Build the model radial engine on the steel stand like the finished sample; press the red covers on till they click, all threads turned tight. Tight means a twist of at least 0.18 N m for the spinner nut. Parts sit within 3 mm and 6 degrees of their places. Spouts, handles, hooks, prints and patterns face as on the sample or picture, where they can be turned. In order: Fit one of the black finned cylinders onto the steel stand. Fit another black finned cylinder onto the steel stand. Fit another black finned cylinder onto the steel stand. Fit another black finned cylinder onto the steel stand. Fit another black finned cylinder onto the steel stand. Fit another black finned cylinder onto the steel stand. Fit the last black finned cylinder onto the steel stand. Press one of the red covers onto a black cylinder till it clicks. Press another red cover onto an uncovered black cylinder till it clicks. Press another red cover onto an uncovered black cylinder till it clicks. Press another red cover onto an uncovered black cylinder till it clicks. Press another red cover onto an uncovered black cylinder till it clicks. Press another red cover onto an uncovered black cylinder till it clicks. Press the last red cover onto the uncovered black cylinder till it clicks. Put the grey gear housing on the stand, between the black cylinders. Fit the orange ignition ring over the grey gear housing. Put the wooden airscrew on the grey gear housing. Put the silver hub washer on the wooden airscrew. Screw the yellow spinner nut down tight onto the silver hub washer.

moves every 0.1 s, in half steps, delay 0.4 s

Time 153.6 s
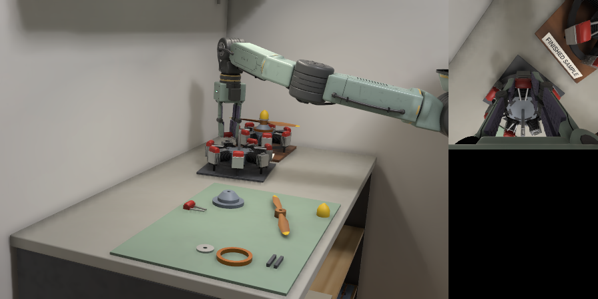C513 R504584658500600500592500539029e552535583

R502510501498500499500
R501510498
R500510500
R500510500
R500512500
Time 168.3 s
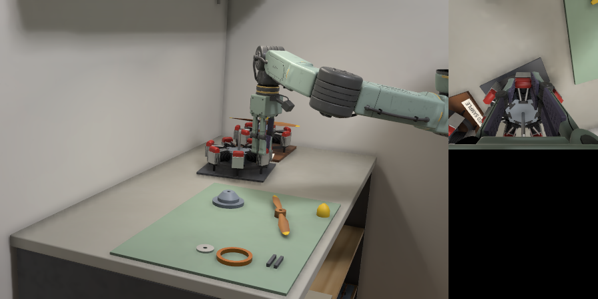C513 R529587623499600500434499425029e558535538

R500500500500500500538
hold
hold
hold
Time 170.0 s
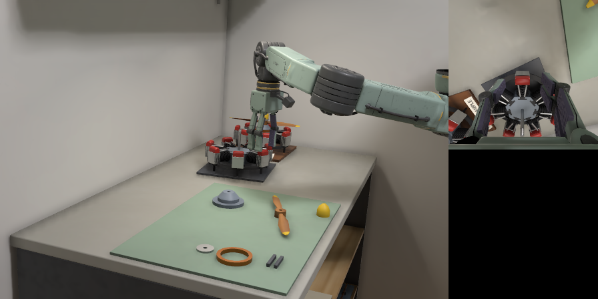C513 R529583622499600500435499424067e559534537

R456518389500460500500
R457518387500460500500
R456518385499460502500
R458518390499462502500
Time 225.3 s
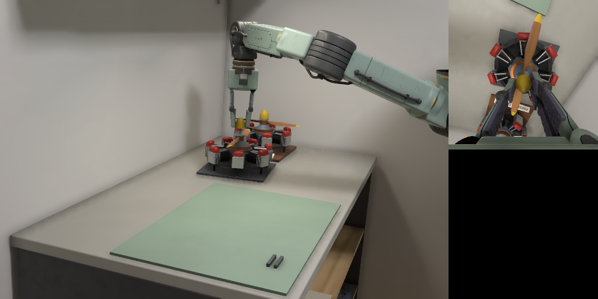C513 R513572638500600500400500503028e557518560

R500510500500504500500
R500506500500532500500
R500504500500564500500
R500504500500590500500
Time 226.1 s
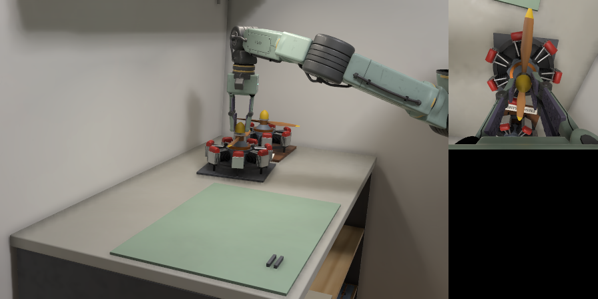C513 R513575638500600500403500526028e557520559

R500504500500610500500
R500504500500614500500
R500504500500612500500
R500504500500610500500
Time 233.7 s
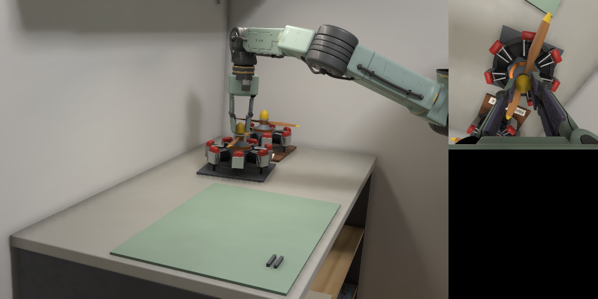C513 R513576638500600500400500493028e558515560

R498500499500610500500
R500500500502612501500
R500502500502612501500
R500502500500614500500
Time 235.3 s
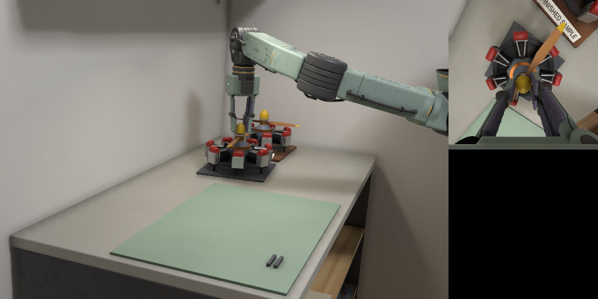C513 R513576638500600500598500522028e554529559

R500502500501612498500e499502502
R500502500500610500500e502490501
R501502498500612500500
R501502498498610499500
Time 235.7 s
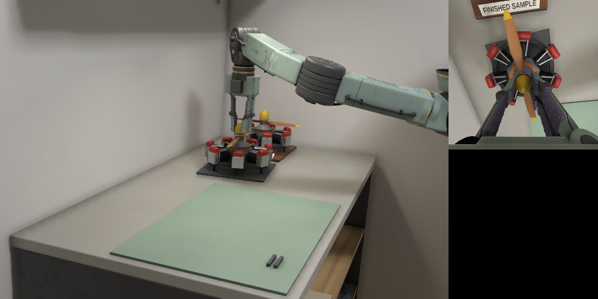C513 R513576638500600500581500442028e553532559

R501502498500596500500
R500502500500578500500
R498502499500548500500
R498502499500516500500
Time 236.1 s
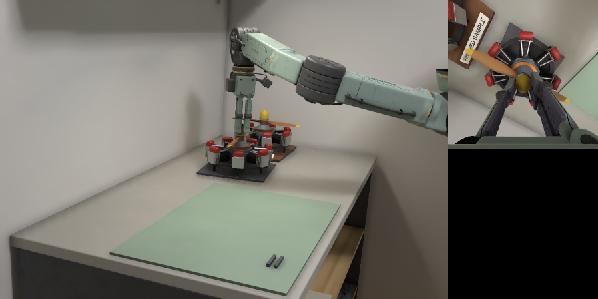C513 R513576638500600500512500401028e553532559

hold
R500502500500500500500
R500502500500500500510
hold
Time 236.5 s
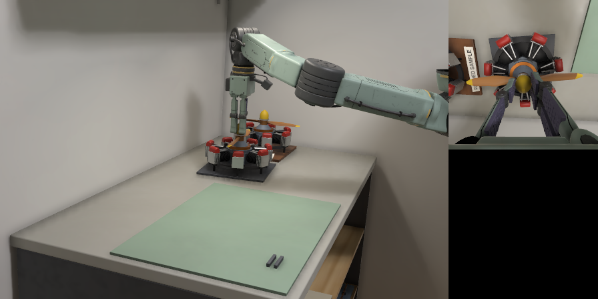C513 R513576638500600500466500406028e553533559

hold
R500498500
R500498500500494500500
R500500500500468500500
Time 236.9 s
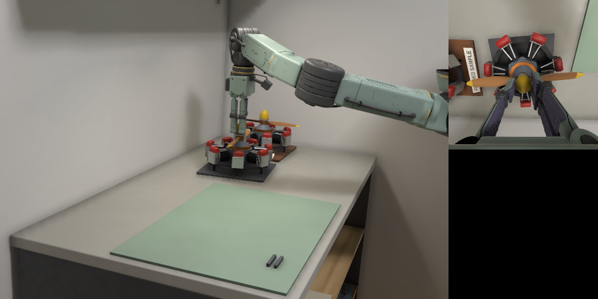C513 R513576638500600500465500406031e553533559

R500500500500436500500
R500500500500410500500
R500500500498396499500
R500500500498392499500
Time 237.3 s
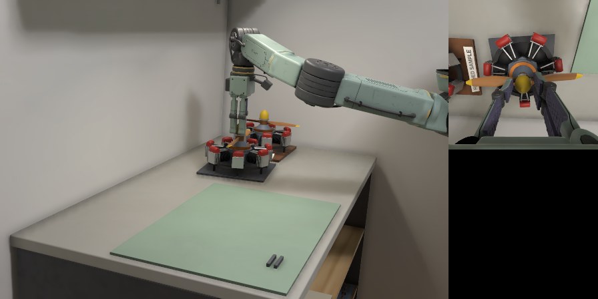C513 R513576638500600500469500405038e553533559

R500498500500390500500
R500498500500388500500
R500500500500388500500
R500500500500386500500
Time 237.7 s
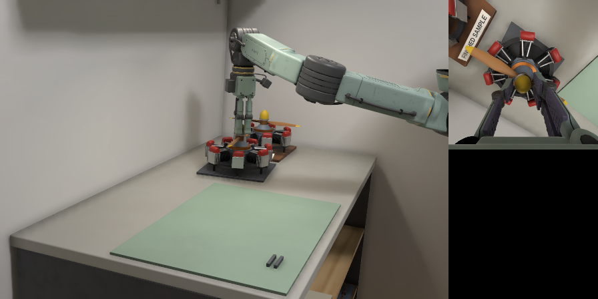C513 R513576638501600500536499407038e553531559

R500500500500388500500
R500500500500390500500
R498500499500390500500
R500498500500388500500
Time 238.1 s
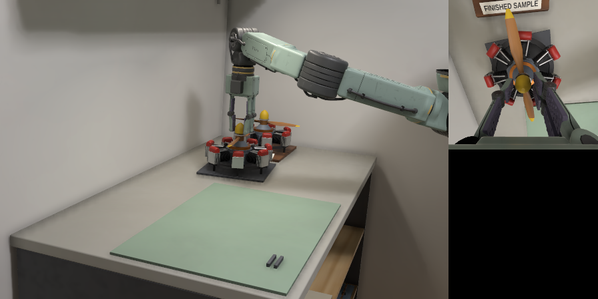C513 R513576638501600500593500464038e554528559

R500500500500386500500
R500500500500388500500
R501500498498386499500
R500498500500390500500
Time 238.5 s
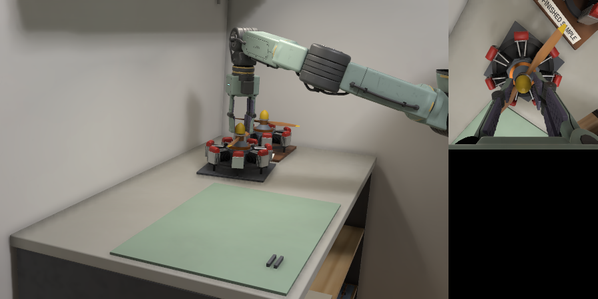C513 R513576638500600500590499544038e555525559

R500498500500390500500
R500500500500388500500e500502500
R500500500500388500500
R500502500500388500500e501496503
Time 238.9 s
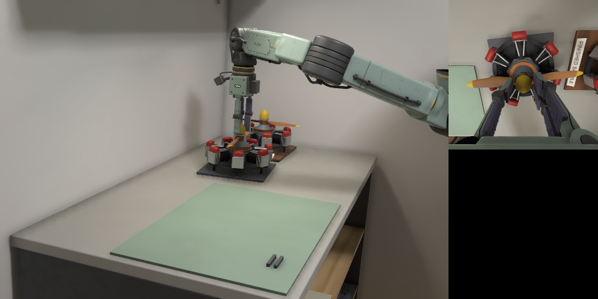C513 R513576638500600500527500596038e556521559

R500498500500388500500e497504501
R500500500500388500500e496508500
R498502499500392500500
R500500500500404500500
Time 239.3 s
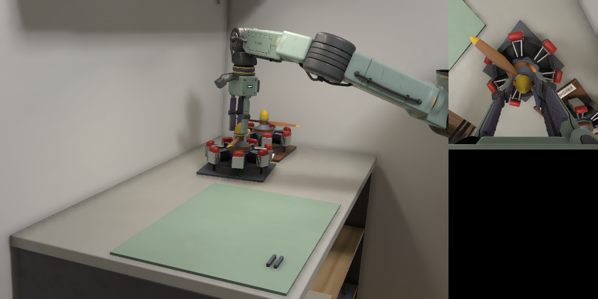C513 R513576638500600500448500585038e557519559

R502498501500420500500
R500500500500454500500
hold
R500500500500498500500
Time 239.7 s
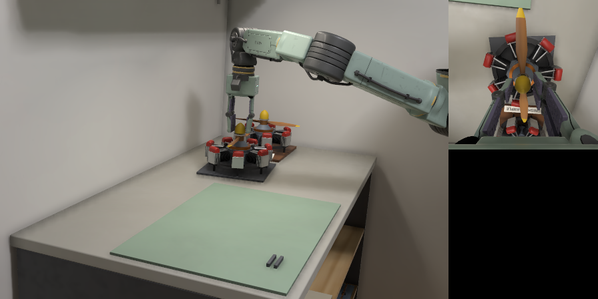C513 R513576638500600500402500521038e557519559

hold
R500498500500500500479
hold
hold
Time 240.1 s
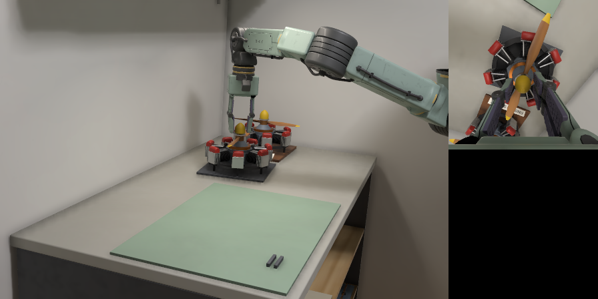C513 R513576638500600500400500492038e558516560

hold
hold
hold
hold
hold
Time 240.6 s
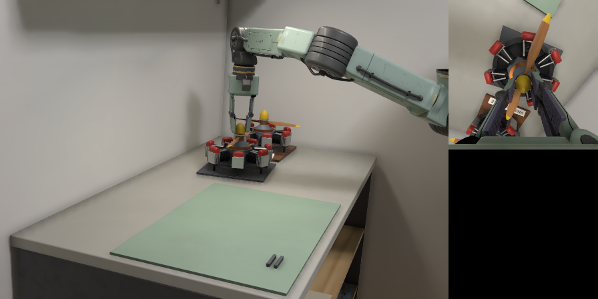C513 R513576638500600500400500492029e558516560

R499500502500506500500
R499500502500532500500
R499500502500564500500
R500502500500590500500
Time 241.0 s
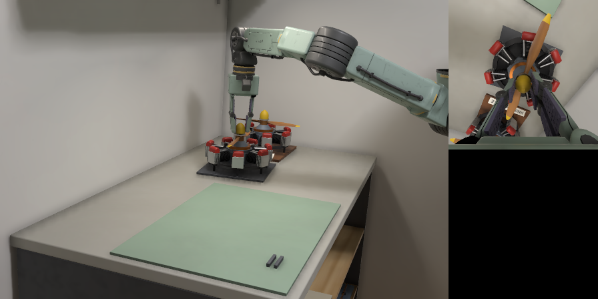C513 R513576638500600500400500492028e558516560

R500502500500606500500
R500502500500612500500
R500502500500612500500
R500502500500612500500
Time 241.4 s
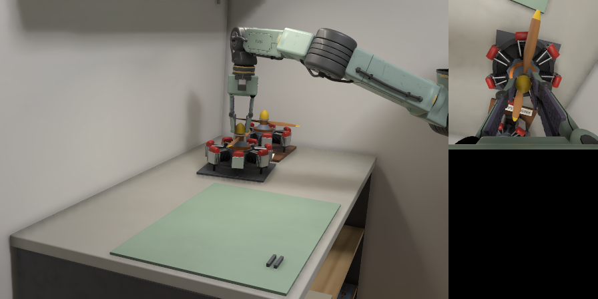C513 R513576638500600500401500515028e557517559

R500502500500610500500
R500502500500612500500
R500502500500612500500
R500502500500614500500
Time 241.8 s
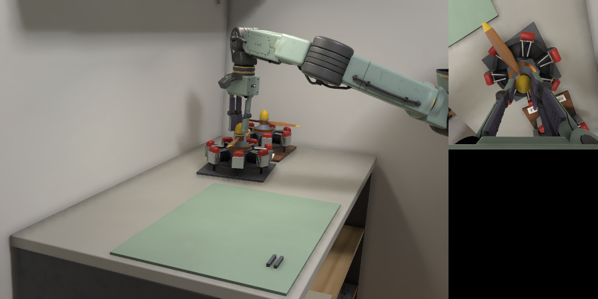C513 R513576638499600500442500582028e556522559

R500502500500610500500
R501502498500612500500
R501502498500612500500
R501502498500612500500
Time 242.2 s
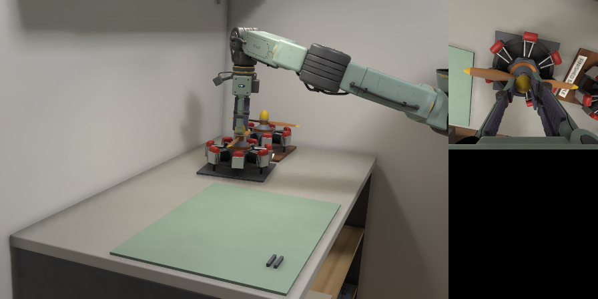C513 R513576638500600500521500598028e555525558

R501502498500612500500
R501502498500612500500e496522500
R501502498500614500500
R501502498500612500500
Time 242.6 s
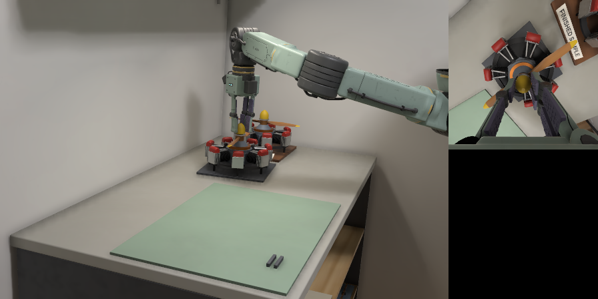C513 R513576638500600500586500550028e554529559

R499502497500612500500
R499502497500610500500e502488501
R499502497500610500500
R499502497500614500500
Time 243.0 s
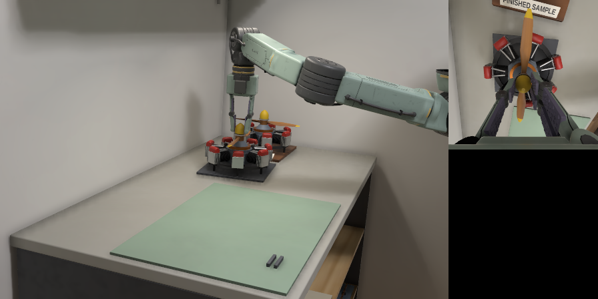C513 R513576638500600500596500471028e553532559

R499502497500610500500
R498502499500596500500
R498502499500578500500
R498502499500548500500
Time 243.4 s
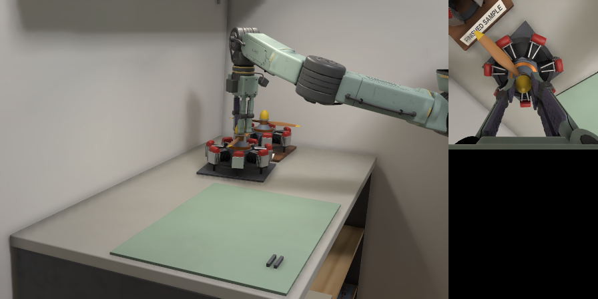C513 R513576638501600500543500410028e553532559

hold
hold
hold
R498502499500500500510
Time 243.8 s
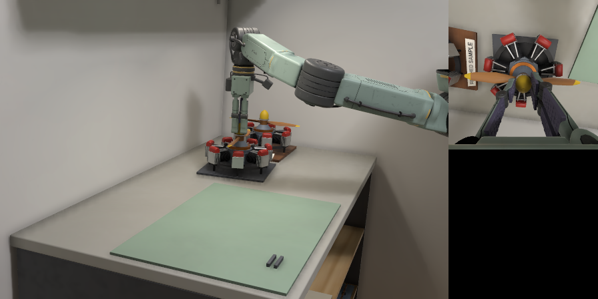C513 R513576638500600499474500404028e553533560

hold
hold
hold
R500500500500482500500
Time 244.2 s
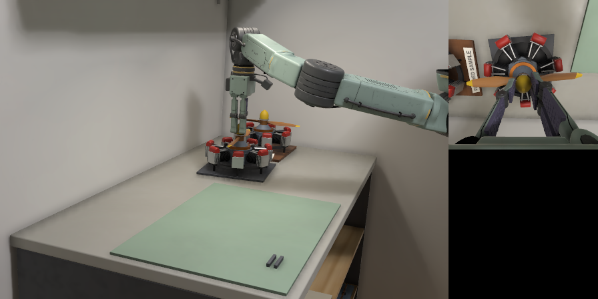C513 R513576638500600499466500406028e553534560

R500500500500450500500
R500498500500422500500
R500498500500402500500
R500500500500392500500
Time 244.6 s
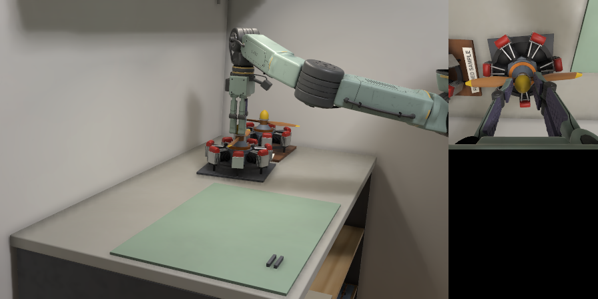C513 R513576638500600499465500406038e553534559

R500500500500388500500
R500500500500388500500
R500500500500388500500
R500500500500390500500
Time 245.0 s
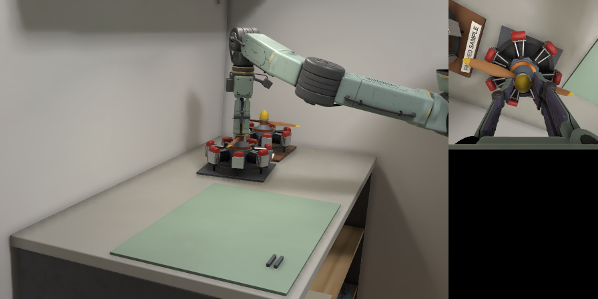C513 R513576638501600500516500401038e553532559

R500500500500386500500
R500498500500388500500
R500498500500390500500
R500500500500390500500
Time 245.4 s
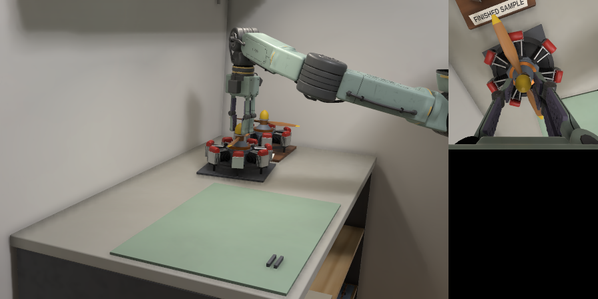C513 R513576638501600500584500445038e554530559

R500500500500388500500
R500500500498388499500
R500500500500388500500
R500500500500390500500
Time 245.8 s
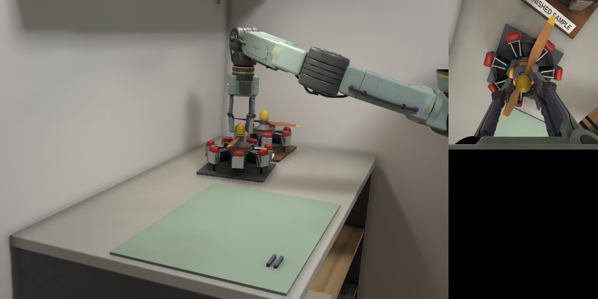C513 R513576638500600500597500525038e555526558

R501500498500390500500
R500498500500390500500
R500498500500390500500e499500502
R500500500500390500500
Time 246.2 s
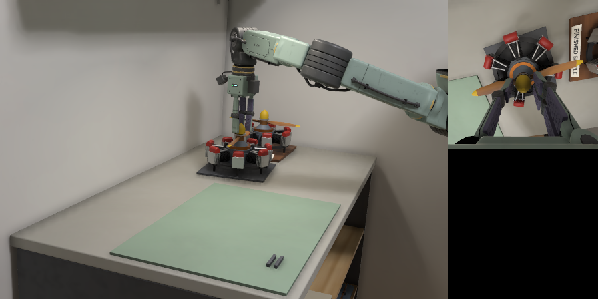C513 R513576638500600500546500589038e556522559

R500502500500388500500e501496503
R500498500500386500500e497504501
R500498500500390500500
R498502499500396500500
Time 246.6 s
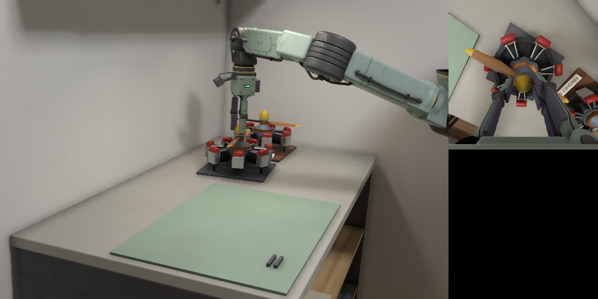C513 R513575638500600500467500594038e557519559

R500500500500408500500
R502500501500436500500
R500500500500470500500
R500500500500492500500
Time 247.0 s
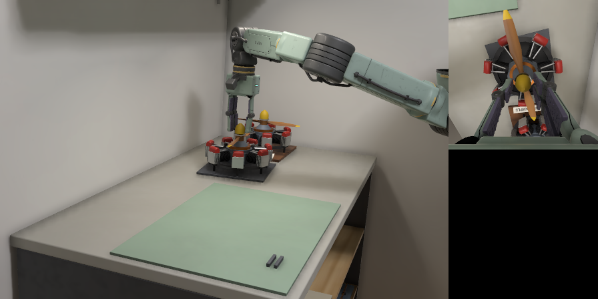C513 R513576638500600500408500540038e557519559

hold
hold
R500500500500500500479
hold
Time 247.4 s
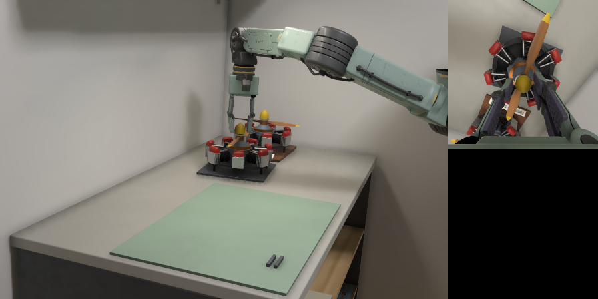C513 R513576638500600500400500492038e558516560

hold
hold
hold
hold
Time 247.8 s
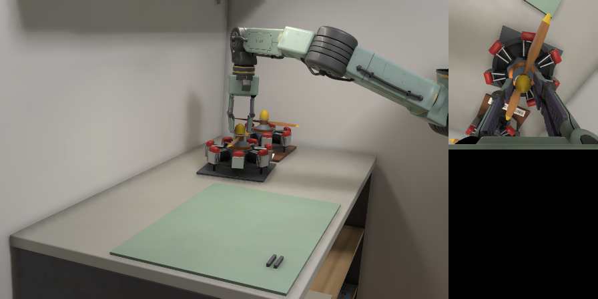C513 R513576638500600500400500492036e558516560

hold
hold
R499500502500518500500
R499500502500550500500e494518499
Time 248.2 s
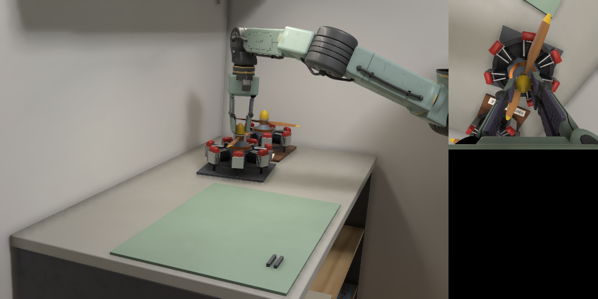C513 R513576638500600500400500492029e558516560

R500500500500578500500
R500500500500596500500
R500500500500608500500
R500500500500612500500
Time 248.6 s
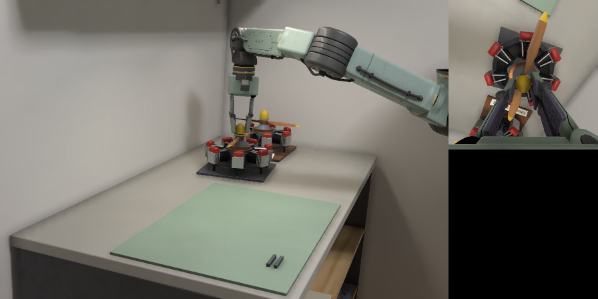C513 R513576638500600500400500502028e558516560

R500500500500614500500
R500500500500612500500
R500500500500610500500
R500500500500612500500
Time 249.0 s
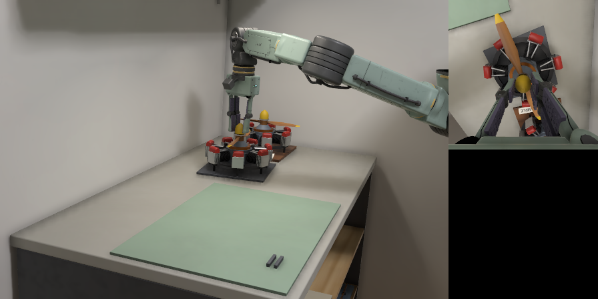C513 R513576638500600500426500568028e556521559

R500500500500612500500
R500500500500612500500
R501500498500612500500
R501500498500614500500
